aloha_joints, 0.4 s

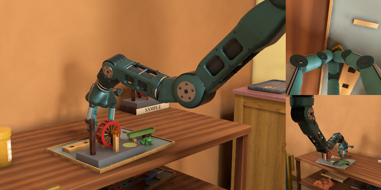R joints -27 37 68 -17 -60 -147, 625 257 32, 14 14 -98, -99 2 -14, 2, tips 0 -10 152, 7 4 152, -9 5 153. Torso joints 546. Camera -563 690 412, 87 -44 -21, -45 -89 0
[-0.474, 0.654, 1.183, -0.303, -1.041, -2.566, 0.02, 0.000, -0.010, 0.152, 0.007, 0.004, 0.152, -0.009, 0.005, 0.153, 0.546]

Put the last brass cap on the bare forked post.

[-0.435, 0.629, 1.222, -0.270, -1.049, -2.614, 0.06, 0.000, -0.010, 0.153, 0.015, 0.009, 0.156, -0.009, 0.005, 0.153, 0.546]
